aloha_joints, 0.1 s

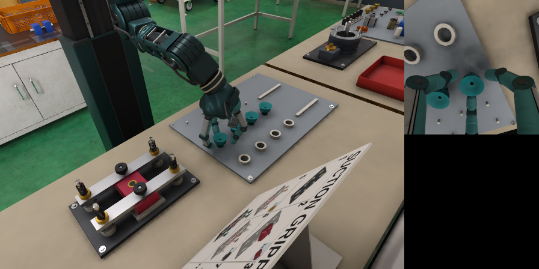R joints 11 4 90 27 -64 136, 460 -27 888, 0 0 -100, -88 -47 0, 50, tips 0 -33 153, 29 17 153, -29 17 153. Torso joints 835. Base. Camera 791 -424 1350, -53 53 -66, 74 67 -6
[0.189, 0.074, 1.578, 0.465, -1.121, 2.377, 0.34, 0.000, -0.033, 0.153, 0.029, 0.017, 0.153, -0.029, 0.017, 0.153, 0.835, 0.000, 0.000, 0.000]

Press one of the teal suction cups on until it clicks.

[0.189, 0.074, 1.579, 0.465, -1.121, 2.378, 0.24, 0.000, -0.024, 0.153, 0.020, 0.012, 0.153, -0.020, 0.012, 0.153, 0.835, 0.000, 0.000, 0.000]
